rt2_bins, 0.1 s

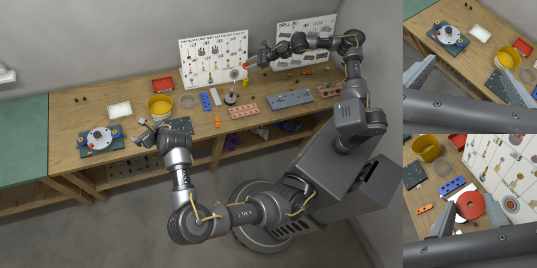R 647 -312 270, 63 44 -64, 58 -82 0, 47. L 651 417 410, 76 0 -65, 0 -100 0, 108. Base. Camera 190 618 1244, 30 -37 -88, -72 -69 4

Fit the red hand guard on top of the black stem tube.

0 125 134 125 128 128 128 169 128 128 128 128 128 128 5 128 128 128
